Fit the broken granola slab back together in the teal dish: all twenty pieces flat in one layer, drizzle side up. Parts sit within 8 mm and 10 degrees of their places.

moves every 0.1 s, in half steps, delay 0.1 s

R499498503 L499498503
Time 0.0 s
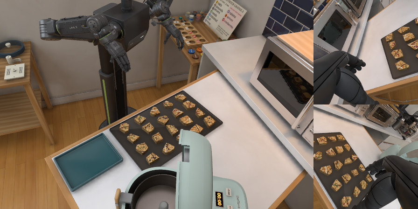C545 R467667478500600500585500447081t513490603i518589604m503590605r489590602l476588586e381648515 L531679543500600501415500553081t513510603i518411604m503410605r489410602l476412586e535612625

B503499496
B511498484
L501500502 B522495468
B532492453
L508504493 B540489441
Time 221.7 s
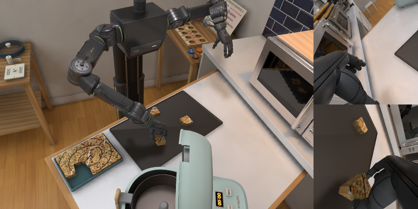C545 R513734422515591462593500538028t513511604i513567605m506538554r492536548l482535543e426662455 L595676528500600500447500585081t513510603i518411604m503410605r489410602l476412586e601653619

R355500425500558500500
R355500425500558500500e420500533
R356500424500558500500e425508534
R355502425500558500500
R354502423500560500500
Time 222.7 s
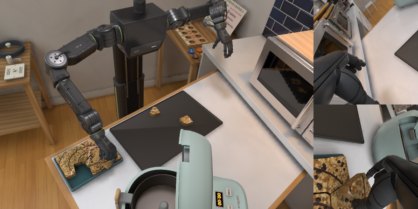C545 R458735393486592463593500463028t513511604i513567605m506538554r492536548l482535543e398662467 L595676528500600500447500585081t513510603i518411604m503410605r489410602l476412586e601653619

R392504442498544501500
R417504456498534501500
R443504470498522501500
hold
hold
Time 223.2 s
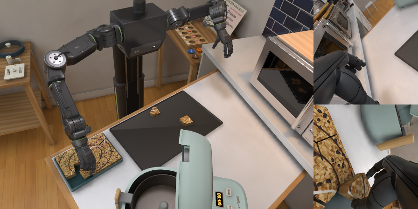C545 R436736382476592468578499438028t513512605i513567605m506538554r492536548l482535543e397663468 L595676528500600500447500585081t513510603i518411604m503410605r489410602l476412586e601653619

hold
hold
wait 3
R502498503
hold
hold
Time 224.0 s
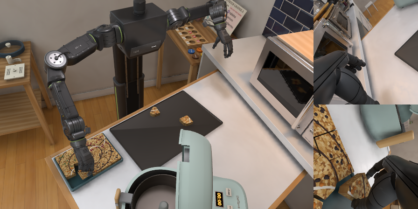C545 R435737381475591468578500437028t513512605i513567605m506538554r492536548l482535543e397663468 L595676528500600500447500585081t513510603i518411604m503410605r489410602l476412586e601653619

hold
R500498504503502501500
R498502504504502500500
R498516504
R499528503
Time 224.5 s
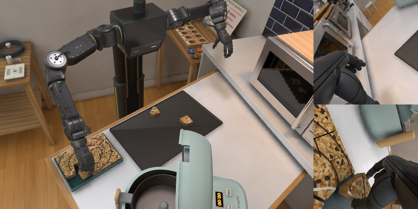C545 R436737381475592469577500437028t513512605i513567605m506538554r492536548l482535543e398663468 L595676528500600500447500585081t513510603i518411604m503410605r489410602l476412586e601653619

R504532502
R509528504
R509518504
R505508504500502500500
hold
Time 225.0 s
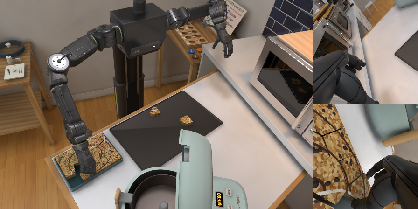C545 R436743381475592471577501436028t513512605i513567605m506538554r492536548l482535543e400665466 L595676528500600500447500585081t513510603i518411604m503410605r489410602l476412586e601653619

hold
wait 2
Rt500506500i500494500
Rt500502500i500498500
Rt500499500i500501500
Rt500499500i500501500
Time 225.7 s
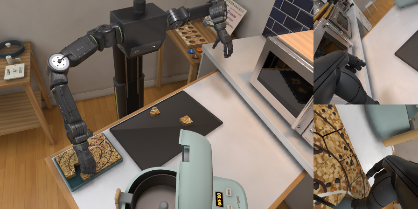C545 R437743381474592471577501436029t513511605i512567605m506538554r492536548l482535543e400665466 L595676528500600500447500585081t513510603i518411604m503410605r489410602l476412586e601653619

Rt500498500i500502500
Rt500498500i500502500
Rt500497500i500502500
Rm500499502r500500502l500500501
R499496503t500499500m500499505r500498503l500500503
R499486503m500499506r500497503l500499503
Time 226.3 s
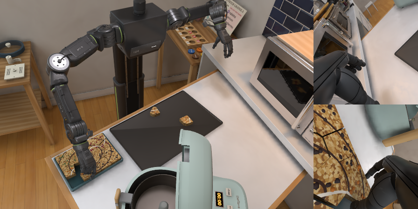C545 R437743381474592471577501436034t513507605i512570605m506538554r492536549l482535544e400665466 L595676528500600500447500585081t513510603i518411604m503410605r489410602l476412586e601653619

R502472503m500500505r500498503l501497503
R512460512500494500500m500500504l501498503
R527456523502488499500r500500502l500499503
R554462540504480495500
R576472555506470494500r500500501l500500501
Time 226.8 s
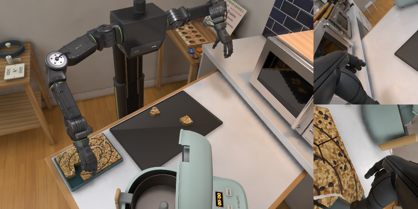C545 R439737383476592470579501439034t513507605i512571605m506537562r492533553l482532549e398663468 L595676528500600500447500585081t513510603i518411604m503410605r489410602l476412586e601653619

R600482572509462495500r500500501l500500501
R616488583510454494500
R627490591512450493500i500501500r500501501
R632492595513448495500
R633492596513448495500
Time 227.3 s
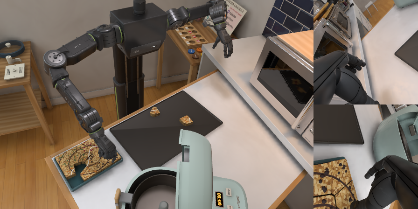C545 R460734397487595470593501462034t513507605i512571605m506537562r492533555l482532550e397662468 L595676528500600500447500585081t513510603i518411604m503410605r489410602l476412586e601653619

R633494596514448496500
R634496595514448496500e553498467
R634496595514448496500e562500464
R634498595515448498500e574498459
R634500595513448499500
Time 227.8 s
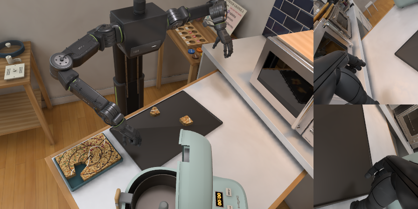C545 R486733415498597477600501496034t513507605i512571605m506537562r492534555l482532550e405662463 L595676528500600500447500585081t513510603i518411604m503410605r489410602l476412586e601653619

R633500594514448501500
R633500594514448501500
R633502594514448501500e615518468
R633504594514448504500
R633506594512448505500
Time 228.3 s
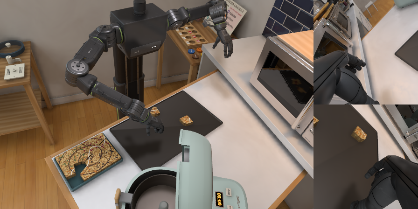C545 R513733434504599486595501532034t513507605i512571605m506537562r492534555l482532550e423664456 L595676528500600500447500585081t513510603i518411604m503410605r489410602l476412586e601654619

R633508594512448505500
R633508594512448505500e651530500
R632508592510450506500
R622508586510454506500
R608508578507458505500
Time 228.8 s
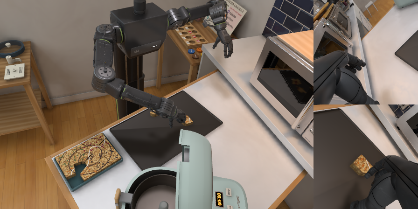C545 R538735450503600495580501560034t513507605i512571605m506537562r492534555l482532550e451669454 L595676528500600500447500585081t513510603i518411604m503410605r489410602l476412586e601653619

R583508563506466503500
R560506548504476502500
R535504528501486502500
hold
R503500505
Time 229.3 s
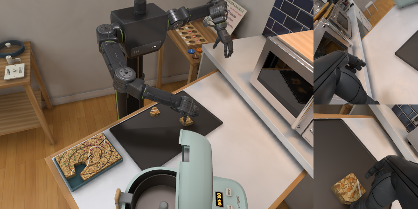C545 R555737462500600500564500577034t513507605i512571605m506537562r492534555l482532550e472674460 L595676528500600500447500585081t513510603i518411604m503410605r489410602l476412586e601653619

hold
hold
hold
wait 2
R495500499
hold
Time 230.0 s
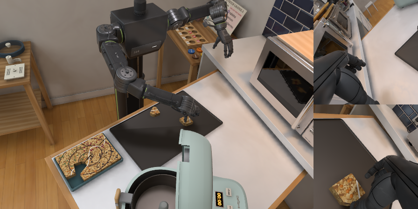C545 R556737463500600500564500577034t513507605i512571605m506537562r492534555l482532550e473675460 L595676528500600500447500585081t513510603i518411604m503410605r489410602l476412586e601654619

hold
hold
hold
R494510501e504502502
R494524501502498499500e510510506
R494534501
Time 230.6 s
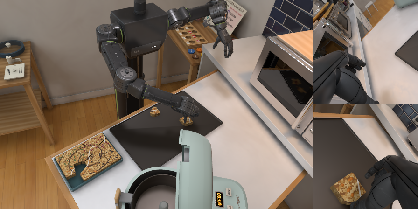C545 R555738462500600500564500577034t513507605i512571605m506537562r492534555l482532550e473675460 L595676528500600500447500585081t513510603i518411604m503410605r489410602l476412586e601654619

R494536501
R496526500
hold
hold
hold
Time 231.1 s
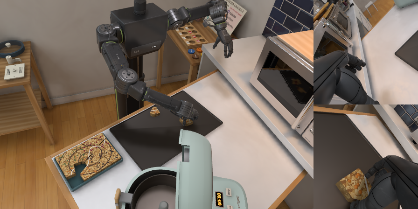C545 R555744462500600501563499578034t513507605i512571605m506537562r492534555l482532550e474678462 L595676528500600500447500585081t513510603i518411604m503410605r489410602l476412586e601653619

hold
Rt500504500i501495500
hold
Ri500495500
Rt500499500i500499500
Rt500504500i500495500m500500499l500501499
Rt500507499i501493499m500500497r500500498l501500498
R497490502t500508499
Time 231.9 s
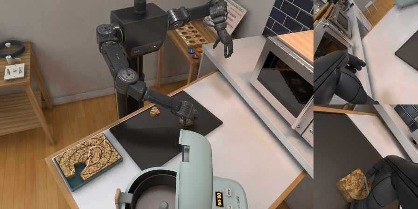C545 R555744462500600501563500578031t513509605i513567605m506537562r492534555l482533550e474678462 L595676528500600500447500585081t513510603i518411604m503410605r489410602l476412586e601653619

R497472502t500509499i500492499m500500497r500500497l501500498
R488456495500506500500m500500497l500500498
R476448486500514500500r500500498l500500498
R453454472500528500500m500500497r500500498l500500498
R431468457500544500500e408464466
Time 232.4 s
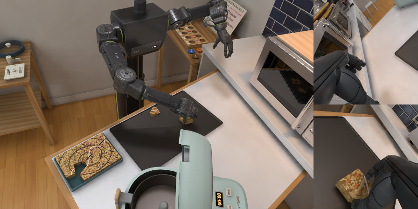C545 R554739462500600500565500576028t513511604i512566605m506537557r492534552l482533547e471675460 L595676528500600500447500585081t513510603i518411604m503410605r489410602l476412586e601653619

R406480441500560500500m500500498r499501498l500501498e380462465
R383488427500574500500e363458471
R371490418502582499500e353458482
R362492414502586499500e353452493
R362494414502588499500m500501499r500501499l500501499
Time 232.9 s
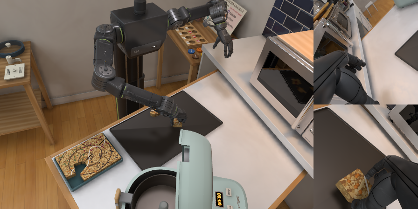C545 R536734449500600499590500544028t513511604i512566605m506537555r491534549l482534544e448666453 L595676528500600500447500585081t513510603i518411604m503410605r489410602l476412586e601653619

R361494412502590499500
R362494414502590499500
R362496414502590499500e393470527
R362498414502590499500e396494533
R363498411500590500500e403510536
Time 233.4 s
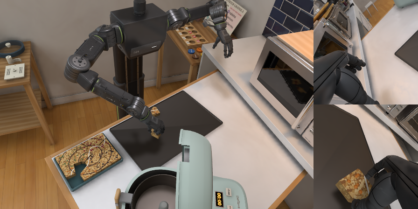C545 R512733433500600500600500490029t513511604i512566605m506538554r491535548l482535544e422658456 L595676528500600500447500585081t513510603i518411604m503410605r489410602l476412586e601654619

R363500411500592500500
R362498409498592501500
R362500409498592501500t500508499i502492499
R361500408499592503500
R361502408499592503500
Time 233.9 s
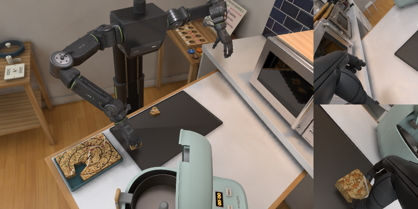C545 R485733416501600500575499434028t513511604i512566605m506538554r491535548l482535544e404660464 L595676528500600500447500585081t513510603i518411604m503410605r489410602l476412586e601654619

R361502408499592503500e479506512
R361502408498592501500e491502505
R361504408498592501500
R361504408499592503500
R362504409499592503500
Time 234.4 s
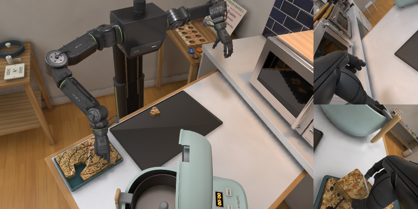C545 R458734397501600500523500403028t512511604i514565605m506538554r491535548l482535544e399662467 L595676528500600500447500585081t513510603i518411604m503410605r489410602l476412586e601653619

R369504414499588503500
R380506422499582503500e548508472
R400506436499568503500
R422504450499554503500
R449502467499536503500
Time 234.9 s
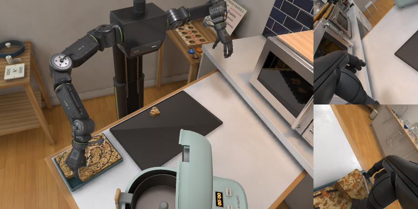C545 R430736379501600500461501408028t512511604i514565605m506538554r491535548l482535544e405663463 L595676528500600500447500585081t513510603i518411604m503410605r489410602l476412586e601653619

R472500484t502508499i500492499
R488498495
hold
R498498501498502501500
R501498502
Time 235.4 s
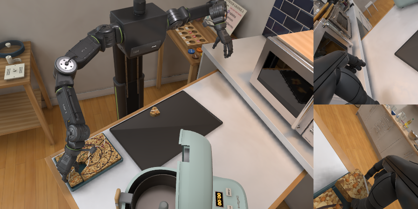C545 R423736374500600500447500415028t513511604i513565605m506538554r491535548l482535544e409665461 L595676528500600500447500585081t513510603i518411604m503410605r489410602l476412586e601653619

hold
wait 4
R500498504
R502498503
Rt499508499
hold
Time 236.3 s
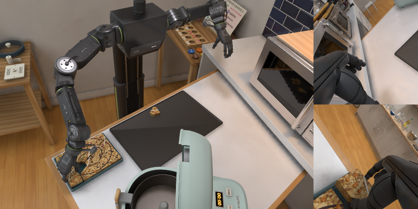C545 R423736374500600499446499416028t514511604i513565605m506538554r491535548l482535544e409665461 L595676528500600500447500585081t513510603i518411604m503410605r489410602l476412586e601653619

hold
R494498506493496488500
R491500508486494480500
R491500508486494480500
hold
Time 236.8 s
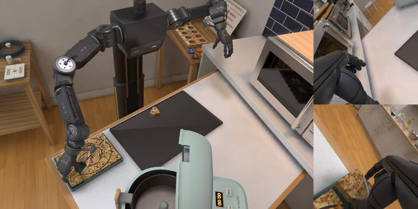C545 R423736374504600497447499415028t512511604i513565605m506538554r491535548l482535544e407665462 L595676528500600500447500585081t513510603i518411604m503410605r489410602l476412586e601653619

hold
Rt501508500
hold
hold
R499498505498502497500
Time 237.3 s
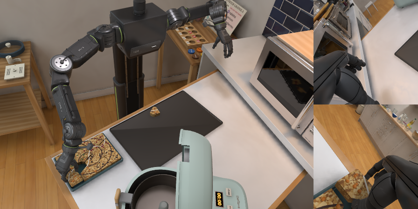C545 R423737375510599493449499414028t512511604i513565605m506538554r491535548l482535544e404665464 L595676528500600500447500585081t513510603i518411604m503410605r489410602l476412586e601653619

R499498505496504493500
hold
R499502503
R501510502
R501516502
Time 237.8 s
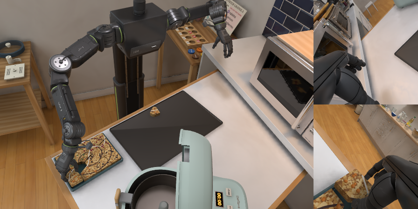C545 R423737375512599491447499415027t513512605i513565605m506538554r491535548l482535544e403665464 L594676528500600500447500585081t513510603i518411604m503410605r489410602l476412586e601653619

R501514506
R500510512t501508499
R500508512
R498510508
R498516501
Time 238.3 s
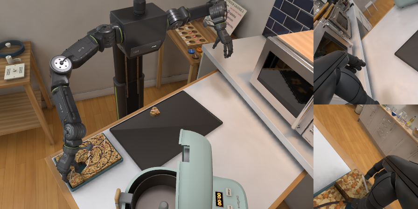C545 R423739376512599491447499415027t513512605i513565605m506538554r491535548l482535544e403666464 L595676528500600500447500585081t513510603i518411604m503410605r489410602l476412586e601653619

R500518496
R501514497
R501506497498502501500
hold
R501500502
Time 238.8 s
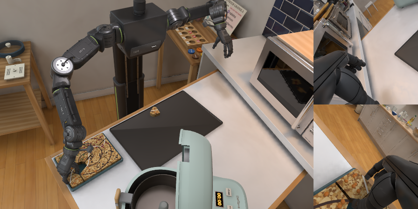C545 R423742375512599491447499415027t512511604i513565605m506538554r491535548l482535544e405667464 L595676528500600500447500585081t513510603i518411604m503410605r489410602l476412586e601653619

hold
hold
Rt502506500i500495500
Rt501502500i500498500
Rt500499500i500501500
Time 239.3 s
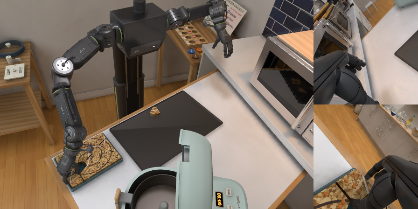C545 R423743375512599490446498416027t512511604i512564605m506538554r491535548l482535544e405668463 L595676528500600500447500585081t513510603i518411604m503410605r489410602l476412586e601653619

Rt500499500
Rt500498500i500502500
Rt501498500i501502500
Rt501497500i501504500
Ri500503500
Rt500499500m500500502r500500501l500500501
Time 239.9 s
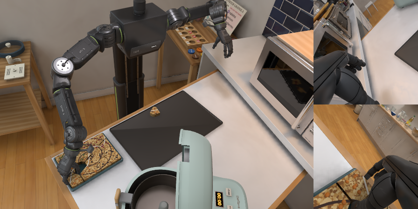C545 R423743375512599490446498416032t512508605i513568605m506538554r491535548l482535544e405668463 L595676528500600500447500585081t513510603i518411604m503410605r489410602l476412586e601653619

Rm500499504r500498503l500500502
R499496503t500501500i500501500m500499506r500497503l500499503
R499484503m500499506r500499505
R500470504500498500500l501498503
R508458514500488500500l501499503
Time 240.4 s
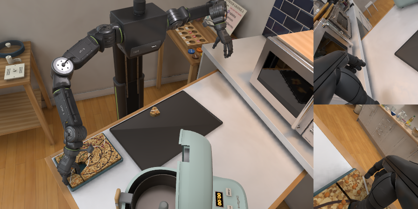C545 R423742375512599490446498416034t512507605i513570605m506536560r492533552l482534546e405667464 L595676528500600500447500585081t513510603i518411604m503410605r489410602l476412586e601653619

R520454526500476500500r500500502
R535464544501456502500m500500501
R550474561501438502500r500500501l500500501
R566484582501420502500
R577488596501406502500
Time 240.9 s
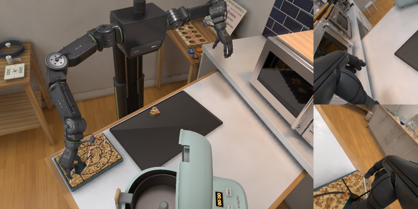C545 R426736379512599492459498409033t512507605i513571605m506536562r492533555l482533549e397664468 L595676528500600500447500585081t513510603i518411604m503410605r489410602l476412586e601653619

R586490607502396503500
R589490610500392504500
R592490611499390503500
R592492611499390503500
R593494612499390503500
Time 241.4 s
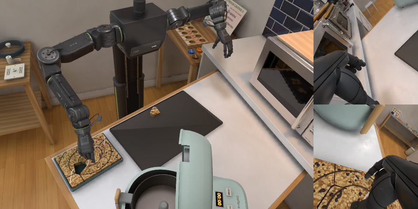C545 R442734398511599501523499403033t512507605i513571605m506536562r492534556l482533550e388664476 L595676528500600500447500585081t513510603i518411604m503410605r489410602l476412586e601653619

R593496612498390501500e504494495 Le498500501
R593496612498388501500
R593496612498388501500
R593498612498388501500
R593500612497390499500
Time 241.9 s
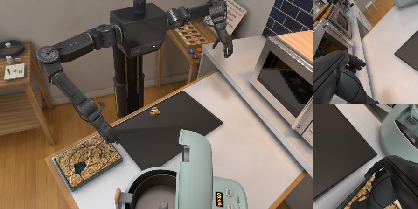C545 R462733422504600506587500450033t512507605i513571605m506536562r492534556l482533550e388663476 L595676528500600500447500585081t513510603i518411604m503410605r489410602l476412586e601653619

R591502613497390499500
R591502613497390499500
R592502615497390499500e578502443
R592504615498390497500e594502438
R591506613498390497500e604502440
